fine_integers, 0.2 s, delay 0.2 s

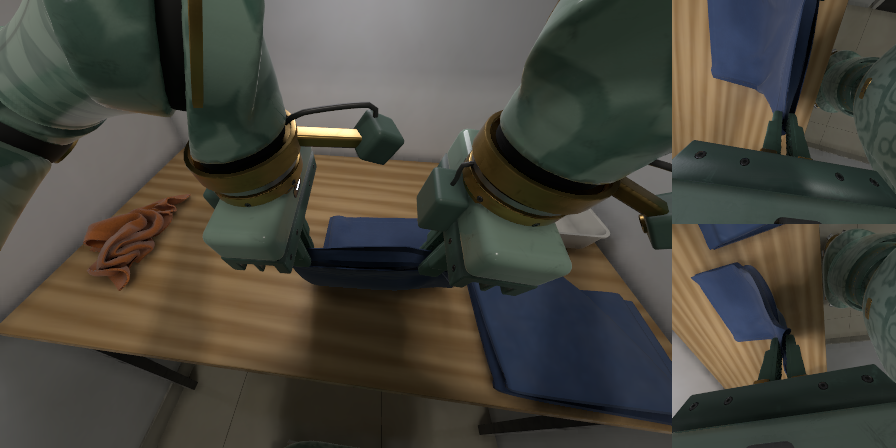R 352 -73 1044, 18 11 -98, -98 1 -18, 8. L 349 67 1039, 17 -11 -98, -99 1 -17, 8. Base. Head 7 47. Camera 194 9 1259, 67 8 -74, 12 -99 0
35158,-7319,104373,-20697,20764,-766,805,34947,6703,103885,-21604,22013,-3059,793,0,0,0,1199,8282

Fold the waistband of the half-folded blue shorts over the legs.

35253,-7377,104340,-20700,20794,-768,564,35053,6772,103808,-21581,22015,-3011,507,2494,-2,0,1199,8282
